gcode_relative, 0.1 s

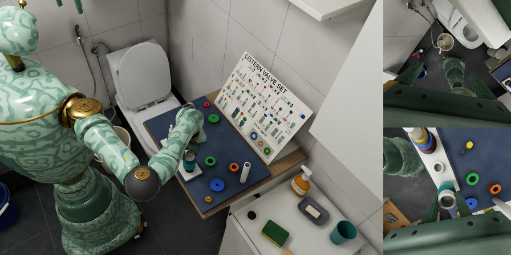R 222 -513 140, 0 0 -100, 76 -65 0, 39. L 478 246 392, 0 0 -100, 0 -100 0, 110. Base. Camera -319 -826 1115, 53 30 -79, 50 -87 1

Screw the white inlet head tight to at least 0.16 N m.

T1 G91 G1 X0.0 Y0.0 Z0.0 A0.0 B0.0 C-10.6 S33.1
